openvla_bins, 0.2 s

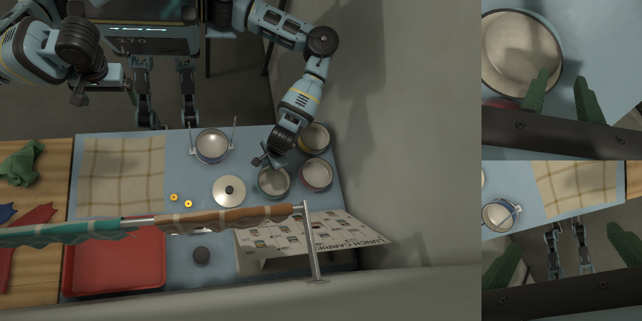R -336 -155 786, -10 36 93, -99 2 -11, 110. L 102 8 1114, -10 35 93, -40 -87 29, 34. Base. Camera 1106, 10 -36 -93

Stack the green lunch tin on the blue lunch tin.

128 128 128 128 128 128 255 128 130 133 128 128 128 78 128 128 128
